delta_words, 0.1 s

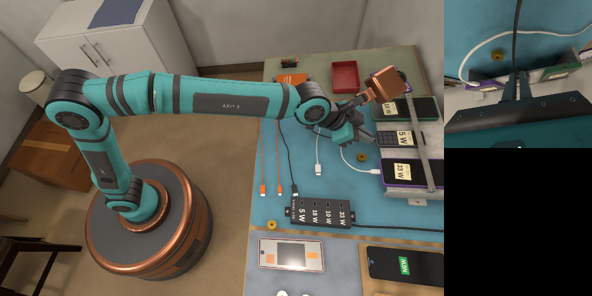R 249 680 392, 71 70 -10, 15 0 99, 8. Camera 1568, -20 84 51, 97 24 0

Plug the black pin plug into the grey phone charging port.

R right 4 near 1 tipaway 0 close 8
